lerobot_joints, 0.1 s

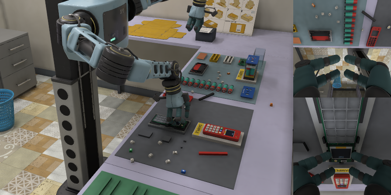R joints 85 35 -111 114 58 -68 -2, 440 -97 824, 29 0 -96, 0 100 0, 38, tips 19 -28 112, 19 26 110, -19 22 108, -19 -23 108. L joints 110 83 -93 122 -75 108 -49, 350 338 1049, -12 0 -99, 0 -100 0, 7, tips 19 12 109, 19 -12 109, -19 -12 109, -19 12 109. Torso joints 690. Base. Camera 713 -1099 1492, -34 81 -48, 92 39 0
{"right_j1.pos": 84.9, "right_j2.pos": 35.3, "right_j3.pos": -111.4, "right_j4.pos": 113.7, "right_j5.pos": 57.8, "right_j6.pos": -68.4, "right_j7.pos": -1.6, "right_grip.pos": 34, "right_thumb_x.pos": 18.6, "right_thumb_y.pos": -28.3, "right_thumb_z.pos": 112.5, "right_index_x.pos": 18.6, "right_index_y.pos": 25.5, "right_index_z.pos": 110.1, "right_middle_x.pos": -18.6, "right_middle_y.pos": 22.2, "right_middle_z.pos": 108.0, "right_ring_x.pos": -18.6, "right_ring_y.pos": -23.1, "right_ring_z.pos": 107.7, "left_j1.pos": 109.9, "left_j2.pos": 83.1, "left_j3.pos": -93.4, "left_j4.pos": 121.7, "left_j5.pos": -74.7, "left_j6.pos": 107.7, "left_j7.pos": -49.2, "left_grip.pos": 7, "left_thumb_x.pos": 18.6, "left_thumb_y.pos": 11.9, "left_thumb_z.pos": 108.9, "left_index_x.pos": 18.6, "left_index_y.pos": -11.6, "left_index_z.pos": 108.7, "left_middle_x.pos": -18.6, "left_middle_y.pos": -11.7, "left_middle_z.pos": 108.7, "left_ring_x.pos": -18.6, "left_ring_y.pos": 11.8, "left_ring_z.pos": 109.0, "t1.pos": 690.4, "forward.pos": 0.0, "left.pos": 0.0, "turn_left.pos": 0.0}

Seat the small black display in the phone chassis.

{"right_j1.pos": 88.6, "right_j2.pos": 39.9, "right_j3.pos": -111.0, "right_j4.pos": 117.5, "right_j5.pos": 61.4, "right_j6.pos": -69.7, "right_j7.pos": -2.3, "right_grip.pos": 35, "right_thumb_x.pos": 18.6, "right_thumb_y.pos": -29.4, "right_thumb_z.pos": 113.0, "right_index_x.pos": 18.6, "right_index_y.pos": 25.8, "right_index_z.pos": 110.2, "right_middle_x.pos": -18.6, "right_middle_y.pos": 24.2, "right_middle_z.pos": 109.0, "right_ring_x.pos": -18.6, "right_ring_y.pos": -24.1, "right_ring_z.pos": 109.7, "left_j1.pos": 110.0, "left_j2.pos": 83.2, "left_j3.pos": -93.4, "left_j4.pos": 121.8, "left_j5.pos": -74.7, "left_j6.pos": 107.7, "left_j7.pos": -49.1, "left_grip.pos": 7, "left_thumb_x.pos": 18.6, "left_thumb_y.pos": 12.4, "left_thumb_z.pos": 108.9, "left_index_x.pos": 18.6, "left_index_y.pos": -11.7, "left_index_z.pos": 108.8, "left_middle_x.pos": -18.6, "left_middle_y.pos": -11.7, "left_middle_z.pos": 108.9, "left_ring_x.pos": -18.6, "left_ring_y.pos": 12.0, "left_ring_z.pos": 109.1, "t1.pos": 690.4, "forward.pos": 0.0, "left.pos": 0.0, "turn_left.pos": 0.0}
